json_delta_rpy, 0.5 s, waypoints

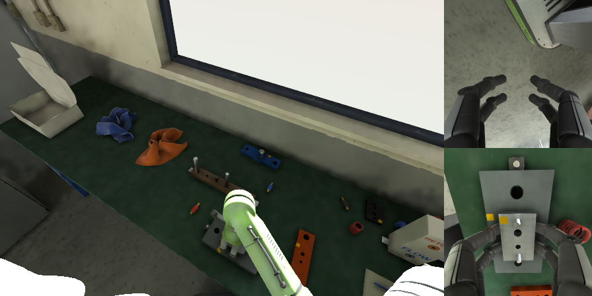R 325 -45 892, -1 -1 -100, 87 -49 -1, 49, tips 19 -32 145, 18 32 146, -18 32 146, -18 -33 146. L -22 365 574, -31 -1 -95, -60 -78 20, 39, tips 18 28 147, 18 -28 146, -18 -28 146, -18 28 147. Base. Head 0 50. Camera 109 1 1647, 64 0 -77, 0 -100 0

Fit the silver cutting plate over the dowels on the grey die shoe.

{"right": {"position": {"x": -0.5, "y": 0.3, "z": -3.7}, "rotation": {"roll": 0.0, "pitch": -0.2, "yaw": 0.0}, "grip": 0.45, "thumb": {"thumb_x": 0.0, "thumb_y": -5.5, "thumb_z": 0.3}, "index": {"index_x": 0.0, "index_y": 5.6, "index_z": 0.6}, "middle": {"middle_x": 0.0, "middle_y": 5.3, "middle_z": 0.8}, "ring": {"ring_x": 0.0, "ring_y": -5.4, "ring_z": 0.7}}, "left": {"position": {"x": -0.5, "y": 0.4, "z": -0.3}, "rotation": {"roll": 0.1, "pitch": -0.1, "yaw": -0.4}, "grip": 0.32, "thumb": {"thumb_x": 0.0, "thumb_y": 0.1, "thumb_z": 0.0}, "index": {"index_x": 0.0, "index_y": -0.2, "index_z": 0.4}, "middle": {"middle_x": 0.0, "middle_y": -0.2, "middle_z": 0.4}, "ring": {"ring_x": 0.0, "ring_y": 0.2, "ring_z": -0.4}}, "base": {"forward": 0.2, "left": -0.6, "turn_left": 0.0}}
